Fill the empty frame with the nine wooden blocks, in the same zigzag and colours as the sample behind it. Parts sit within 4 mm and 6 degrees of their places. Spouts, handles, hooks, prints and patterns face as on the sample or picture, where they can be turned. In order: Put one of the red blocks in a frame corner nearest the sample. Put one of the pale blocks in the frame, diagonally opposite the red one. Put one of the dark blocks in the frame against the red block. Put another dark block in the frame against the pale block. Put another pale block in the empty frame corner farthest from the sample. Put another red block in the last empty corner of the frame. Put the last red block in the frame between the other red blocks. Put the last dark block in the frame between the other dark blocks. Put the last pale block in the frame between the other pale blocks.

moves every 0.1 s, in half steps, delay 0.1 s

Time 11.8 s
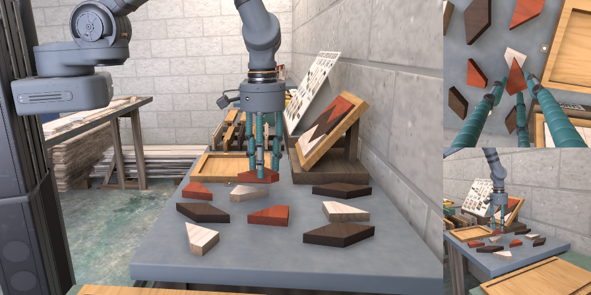C516 R521568434500600499432500574047e491443437

R504500605501532502500
R505500607500532500500
R505500607500532500500
R504500605502532499500
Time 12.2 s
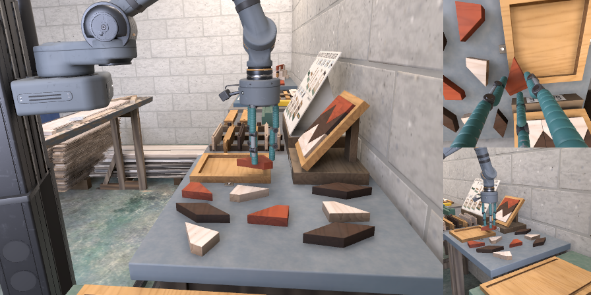C516 R521568458499600499453500588047e494442455

R504500600502532499500
R504502596502530499500
R504506582500526500500e498512556
R503508565501522502500
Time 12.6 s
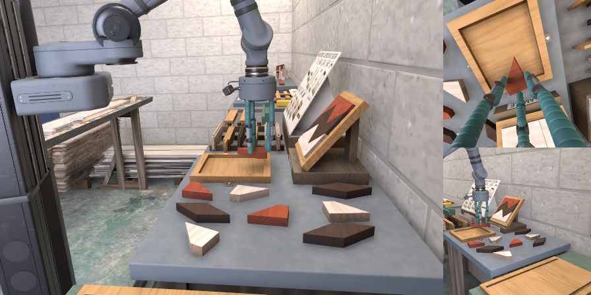C516 R522568480500600500475500597047e494443472

R500508542503514501500
R502506521502506499500
R500502509
R499500503500502500500
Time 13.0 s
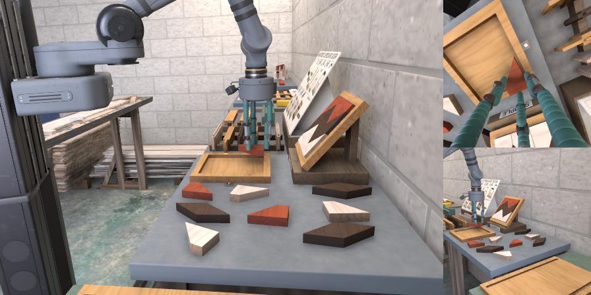C516 R522570490499600500486500599047e495446479

hold
hold
hold
R497502499500502500500
R496504497
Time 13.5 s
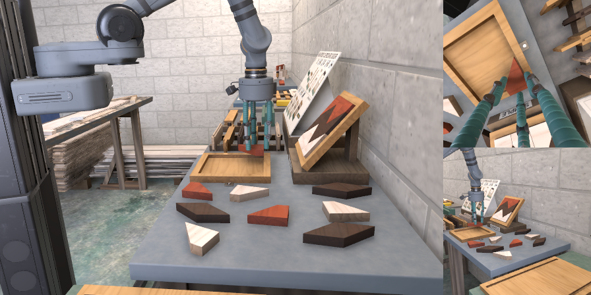C516 R522570491499600500487500599047e495446479

R497506499499502498500
R498512501
R498516501
R500518500
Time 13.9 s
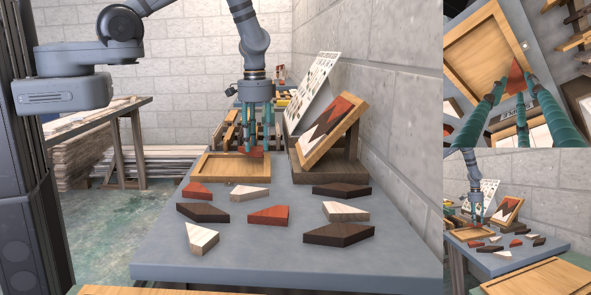C516 R522571490500600500488500599047e495446479

R503516501
R504514503
R504512503
R504508503
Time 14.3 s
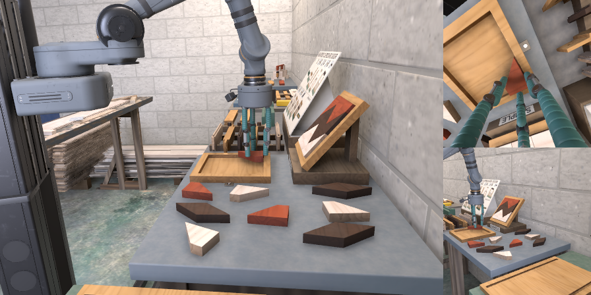C516 R522575491500600500488500599047e497449480

R503504501500500500510
R501502502500500500506
hold
hold
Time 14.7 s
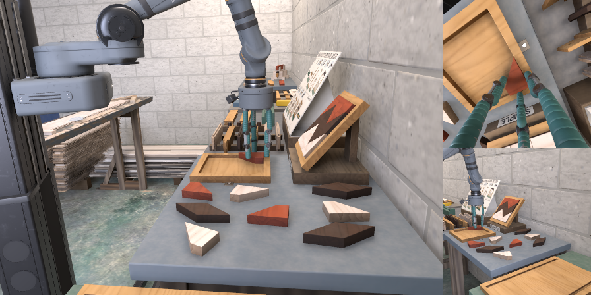C516 R522576491500600500488500599053e497451481

hold
hold
R500494500
R500486500
R500474500
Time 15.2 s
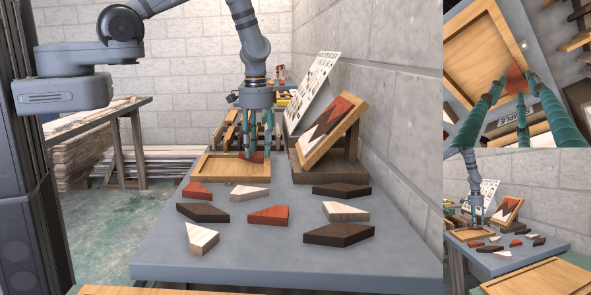C516 R523575491500600500488500599053e497450481

R499468498
R500472500
R500484500
R500492500
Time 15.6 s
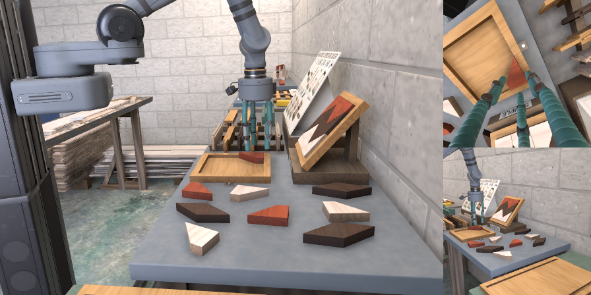C516 R522569491500600500488500599053e494446480

hold
R500500500
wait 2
B498495500
B495487500
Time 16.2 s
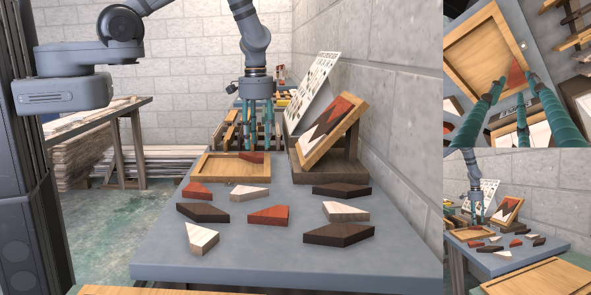C516 R523569491500600500488500599053e494445480

B492478500
B488470500
B484462500
B482455500
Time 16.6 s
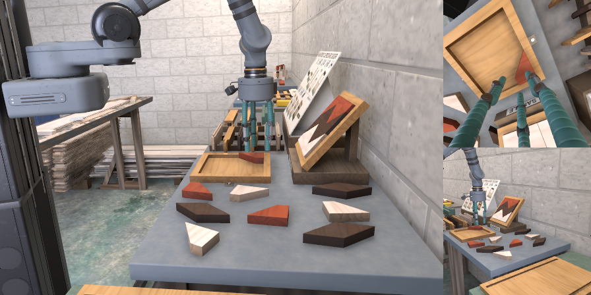C516 R522569482500600499488501599053e493445470

B480449499
B477444499
B476440500
B475438500
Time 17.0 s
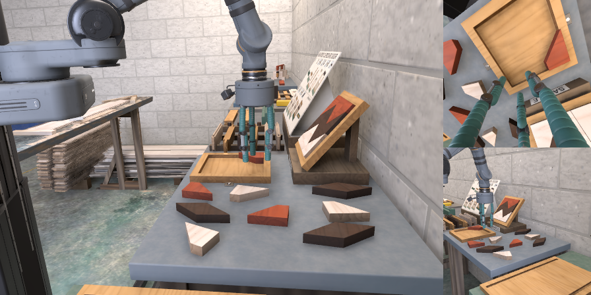C516 R518569459500600499489501599053e490445447

B474437500
B475437500
B476439500
B477442499
